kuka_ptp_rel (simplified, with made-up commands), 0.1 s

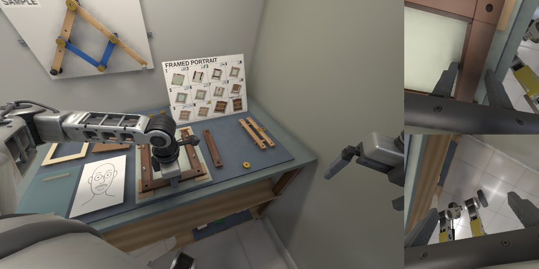R joints 97 61 -92 119 -85 92 -109, 379 -239 176, 0 0 -100, -22 -97 0, 110. L joints 60 60 -81 130 68 -87 19, 312 207 42, 0 0 -100, -77 -63 0, 44. Torso joints 401. Base. Head 21 44. Camera 116 30 478, 67 26 -70, 36 -93 0

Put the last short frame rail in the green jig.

L: PTP_REL {A1 0.82, A2 0.07, A3 0.72, A4 0.44, A5 1.25, A6 -0.92, A7 0.38}
